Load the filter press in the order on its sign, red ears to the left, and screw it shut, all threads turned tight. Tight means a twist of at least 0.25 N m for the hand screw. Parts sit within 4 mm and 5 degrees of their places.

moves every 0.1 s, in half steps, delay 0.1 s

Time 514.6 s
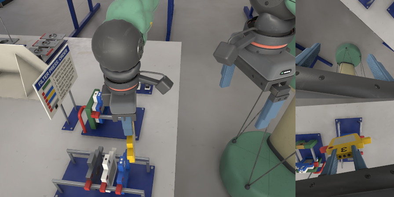C543 R481601333500600500512500401031e520526454 L541577325500600500471500596110e631541240

R469496581500388500500e475544560
R470496579500388500500e479542554
R470496579500388500500
R469498581500388500500
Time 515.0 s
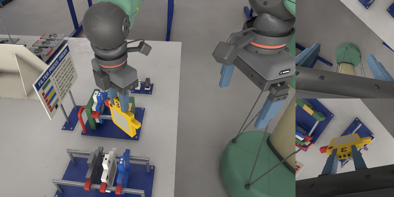C543 R473600351500600500584500447031e515532473 L541578325500600500471500596110e632541240

R469496581500388500500e481558555
R469496581500388500500e485554554
R471498575500394500500e490542545
R471496575500396500500e494534544
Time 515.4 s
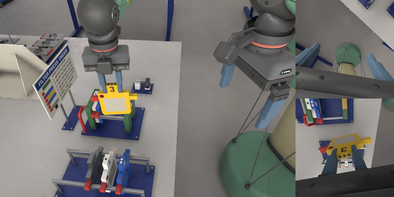C543 R468600365500600500599500513031e513539485 L541577325500600500471500596110e632541240

R471496573500396500500e495534542
R471498575500396500500e496534543
R469504581500392500500e498534545
R470520577500402500500e495550540
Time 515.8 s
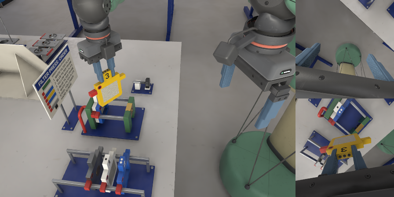C543 R461600380500600500564500577031e513544497 L541577325500600500471500596110e632541240

R474546565500428500500e493564533
R483566547500458500500
R493562525502482501500
R500540508
